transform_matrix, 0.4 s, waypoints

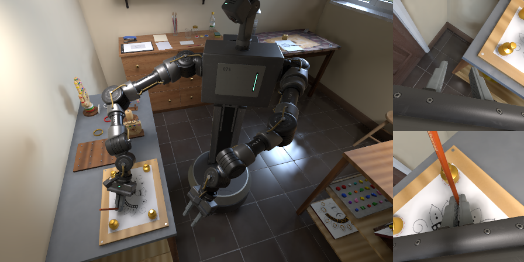R 652 -476 39, 64 -9 -77, -14 -99 0, 5. L 681 -160 100, 42 -42 -80, -71 -70 0, 42. Base. Camera 989 -110 883, -71 -7 -70, -12 99 1
right matrix: 0.757 -0.144 0.637 0.652 -0.112 -0.990 -0.090 -0.476 0.643 -0.003 -0.766 0.039; gripper: 0.005
left matrix: 0.564 -0.711 0.420 0.681 -0.570 -0.703 -0.425 -0.160 0.597 0.000 -0.802 0.100; gripper: 0.042
base: 0.000 0.000 0.000

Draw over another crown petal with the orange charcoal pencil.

right matrix: 0.756 -0.145 0.638 0.662 -0.112 -0.989 -0.091 -0.478 0.645 -0.002 -0.765 0.035; gripper: 0.000
left matrix: 0.564 -0.711 0.420 0.682 -0.570 -0.703 -0.424 -0.160 0.597 0.000 -0.802 0.099
